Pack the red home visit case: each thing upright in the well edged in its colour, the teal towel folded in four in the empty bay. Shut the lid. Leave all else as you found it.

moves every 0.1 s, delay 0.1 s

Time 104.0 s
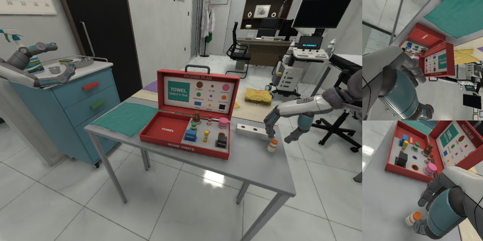C535 R590586350500600500420500560031t521533654i530584655m506584655e676538243 L405525367565473571441423524052t521478653i530406655m506406654e337550228 E494536

R500518499t500505500i500495500m500494500
R500511500t500505500i500495500m500494500
R500504500t500505500i500495500m500494500
Rt500505500i500495500m500494500
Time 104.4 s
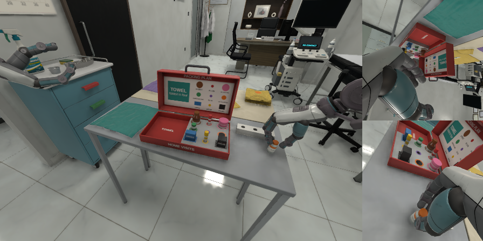C535 R590593349500600500420501560017t521539654i530578655m506576655e676538242 L405525367565473571441423524052t521478653i530406655m506406654e337550228 E494536

Rt500502499i500499500m500498499
Rt500505498i499498499m500498498
R499499500t500507497i499497498m500498498
R495489502
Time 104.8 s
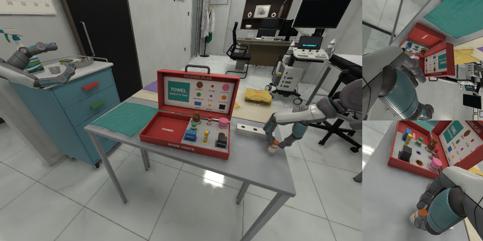C535 R590593349500600500420500560014t522541654i530576655m506574655e676538242 L405525367565473571441423524052t521478653i530406655m506406654e337550228 E494536

R488479504i500496499m500497499
R472477510500499500500t500506499
R457481515e490506539 Le500500501
R447485519500498500500e486506549
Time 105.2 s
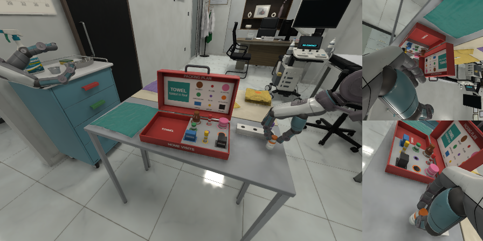C535 R585587351500600500420500559013t521542653i530576654m506574655e674539247 L405525367565473571441423524052t521478653i530406655m506406654e337550228 E494536

R446483520e482504552
R445484519e479505553
R447484518500499501500e477504551
R447487518501498501500e475503549 Le500499500
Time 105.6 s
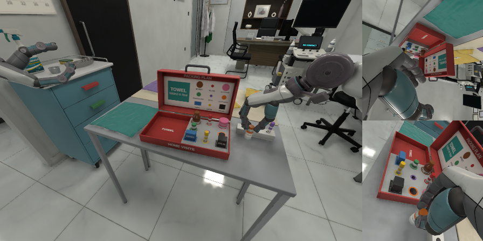C535 R563580357501600500419501558013t521542653i530576655m506574655e667541267 L405525367564473572441423524052t521478653i530406655m506406654e337550228 E494536

R451493517
R466506511
R483518505
R497516502
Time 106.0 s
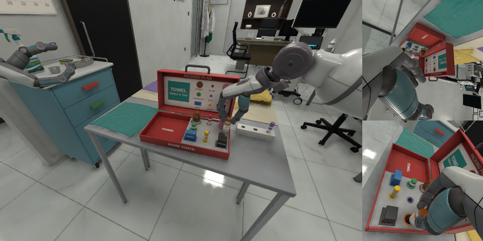C535 R545577363500600500417500556013t521542653i530576655m506574655e657543284 L405525367564473571441423524052t521478653i530406655m506406654e337550228 E494536

R500507500
hold
hold
hold
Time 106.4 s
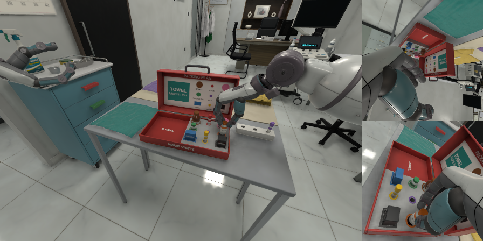C535 R543582364500600500418500557013t521542653i530576655m506574655e657544285 L405525367565473571441423524052t521478653i530406655m506406654e337550228 E494536

hold
hold
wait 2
R500504501498500499500
R500509502
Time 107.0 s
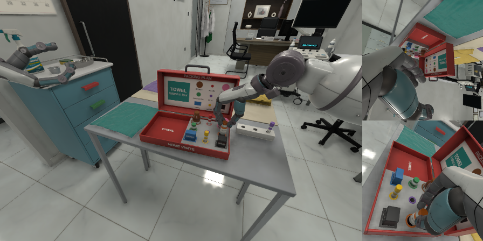C535 R543582364500600500418500557013t521542653i530576655m506574655e657544285 L405525367565473571441423524052t521478653i530406655m506406654e337550228 E494536

R499514502498500499500
R500516501
R500517500
R500516500
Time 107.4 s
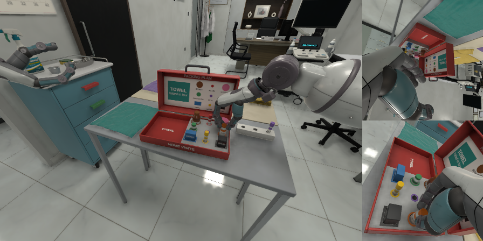C535 R543587364501600498418502557013t521542653i530576655m506574655e656546286 L405525367564473571441423524052t521478653i530406655m506406654e337550228 E494536

R500510500
hold
hold
hold
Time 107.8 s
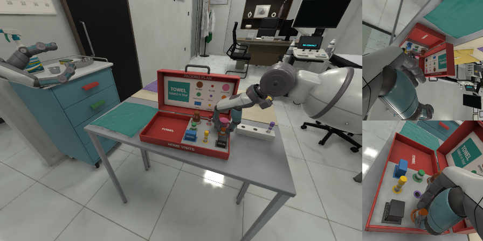C535 R543591364501600498418502557013t521542653i530576655m506574655e656548285 L405525367565473571441423524052t521478653i530406655m506406654e337550228 E494536

R500501500t500503499i500498499m500498499
Rt500501500i500499500m500499500
R500501500t500499500i500501500m500501500
Rt500499500i500501500
Rt500499500i500501500m500502500
R500499500t500499500i500502500m500502500
R501489500t500495500i500506500m500506500e501493500
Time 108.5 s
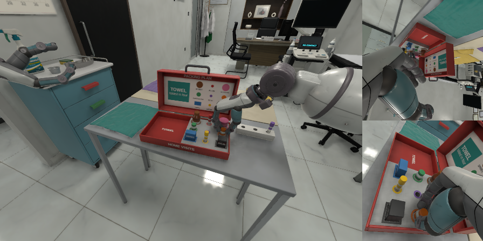C535 R543591364501600498418502557016t521540653i530577655m506575655e656548285 L405525367565473571441423524052t521478653i530406655m506406654e337550228 E494536

R504477501
R518471501i500503500
R533472501500501501500i500499500
R547476502
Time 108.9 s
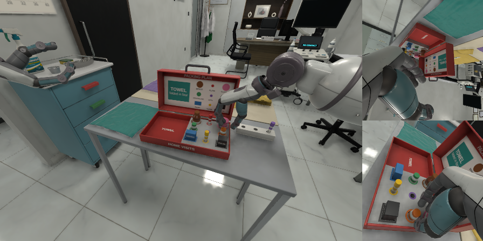C535 R548583365501600498418502557026t521535653i530582655m506581655e658544284 L405525367564473571441423524052t521478653i530406655m506406654e337550228 E494536

R551480503
R553485504500501500500e515491472
R553489504e514491472
R554493505501502500500
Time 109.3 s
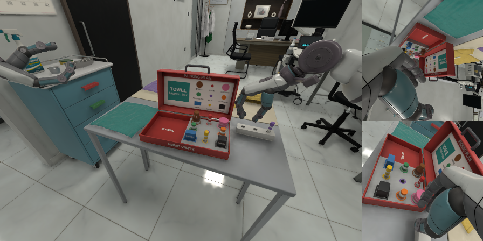C535 R568575367500600499418501558025t521535653i530581655m506581655e664542273 L405525367565473571441423524052t521478653i530406655m506406654e337550228 E494536

R554498506
R553502507
R549505507500501499500
R535512504500501499500
